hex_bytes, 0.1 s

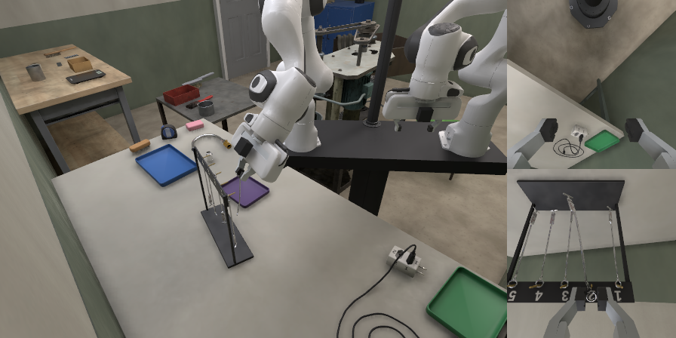R -58 452 603, -59 75 -29, 44 0 -90, 13. L 467 462 803, 0 100 0, 99 0 -15, 80. Camera 696, -4 59 81, 100 6 0

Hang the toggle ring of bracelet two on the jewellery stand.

800801800800800800E2A800800800800800800000
